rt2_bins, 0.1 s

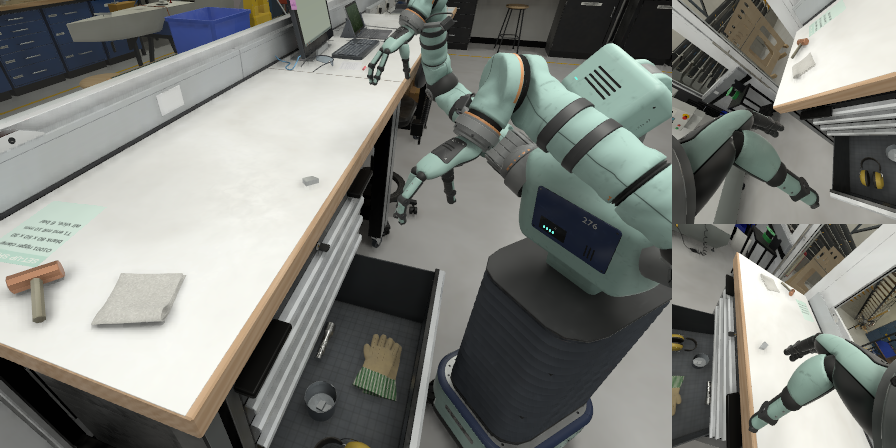R 323 -459 1025, 0 0 -100, 100 0 0, 81, tips 13 -10 103, 18 89 104, 3 90 105. L 528 -29 970, 0 0 -100, -100 0 0, 81, tips 13 10 103, 18 -89 104, 3 -90 105. Camera 862 331 1302, -35 -71 -62, -90 44 0

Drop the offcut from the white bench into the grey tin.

0 128 128 128 128 128 128 0 128 128 128 128 128 128 128 128 128 128 128 128 128 128 128 0 128 128 128 128 128 128 128 128 128
